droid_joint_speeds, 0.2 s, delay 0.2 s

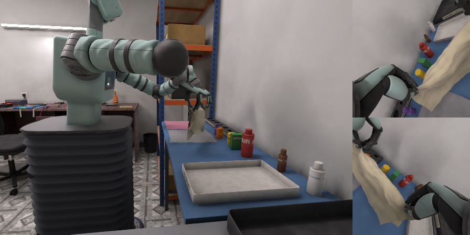R joints 79 53 -65 128 97 -130 150, 450 -128 201, 0 -1 -100, 95 -30 1, 0, tips 13 36 103, 19 46 105, 4 47 104. L joints 60 31 -37 100 74 -100 59, 550 50 181, 1 1 -100, -87 50 -1, 0, tips 13 -37 103, 18 -47 105, 4 -47 104. Torso joints 243. Base. Camera 278 -865 308, 14 97 -19, 99 -14 1

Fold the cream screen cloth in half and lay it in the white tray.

[0.63, -0.26, -0.56, -0.05, 0.29, 0.17, 0.61, 1.00, 0.000, 0.000, 0.000, 0.000, 0.000, 0.000, 0.000, 0.000, 0.000, -0.07, 0.10, 0.10, -0.05, 0.23, 0.15, -0.55, 1.00, 0.000, 0.000, 0.000, 0.000, 0.000, 0.000, 0.000, 0.000, 0.000, 0.005, 0.000, 0.000, 0.00]
